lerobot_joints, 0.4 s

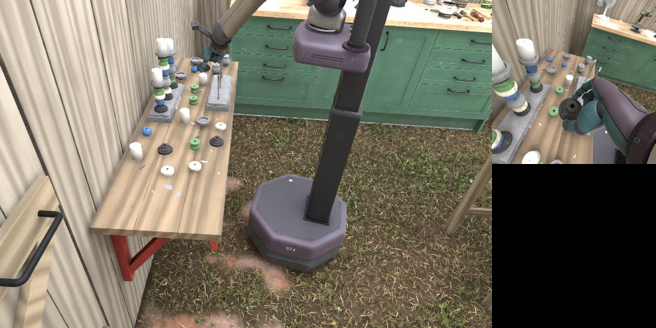R joints -65 65 -45 111 -10 18 142, 508 77 1005, 40 4 -91, 11 -99 0, 33, tips 15 13 124, 15 78 126, 6 45 63, -10 43 56, -22 42 51. Torso joints 890. Base. Camera 32 1362 1625, 16 -75 -64, -97 -25 6
{"j1.pos": -65.0, "j2.pos": 65.2, "j3.pos": -44.8, "j4.pos": 110.7, "j5.pos": -10.3, "j6.pos": 17.9, "j7.pos": 142.3, "grip.pos": 35, "thumb_x.pos": 15.2, "thumb_y.pos": 13.1, "thumb_z.pos": 124.5, "index_x.pos": 14.6, "index_y.pos": 77.9, "index_z.pos": 125.5, "middle_x.pos": 6.1, "middle_y.pos": 44.6, "middle_z.pos": 62.5, "ring_x.pos": -9.9, "ring_y.pos": 43.0, "ring_z.pos": 55.8, "little_x.pos": -22.0, "little_y.pos": 41.9, "little_z.pos": 51.1, "t1.pos": 890.2, "forward.pos": 0.0, "left.pos": 0.0, "turn_left.pos": 0.0}

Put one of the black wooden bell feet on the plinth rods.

{"j1.pos": -56.2, "j2.pos": 56.6, "j3.pos": -53.4, "j4.pos": 125.4, "j5.pos": -20.2, "j6.pos": -5.5, "j7.pos": 127.5, "grip.pos": 19, "thumb_x.pos": 15.5, "thumb_y.pos": 25.1, "thumb_z.pos": 123.2, "index_x.pos": 15.8, "index_y.pos": 65.7, "index_z.pos": 124.1, "middle_x.pos": 6.1, "middle_y.pos": 44.7, "middle_z.pos": 62.5, "ring_x.pos": -10.0, "ring_y.pos": 43.2, "ring_z.pos": 55.6, "little_x.pos": -21.6, "little_y.pos": 42.0, "little_z.pos": 51.2, "t1.pos": 890.3, "forward.pos": 0.0, "left.pos": 0.0, "turn_left.pos": 0.0}
